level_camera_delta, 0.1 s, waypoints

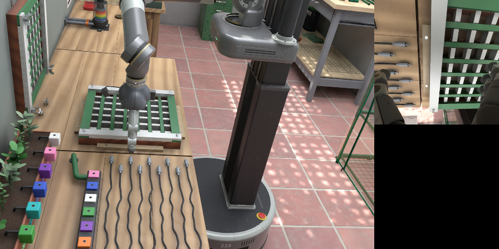R -84 753 1118, -1 100 6, -11 -6 99, 152, tips 0 -115 159, 30 118 161, 0 117 162, -30 119 160. Base. Camera 1600, 7 54 84, 99 -13 0

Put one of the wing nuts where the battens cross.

R500501500t500496497i500500500m500502498r500500500 B500500500
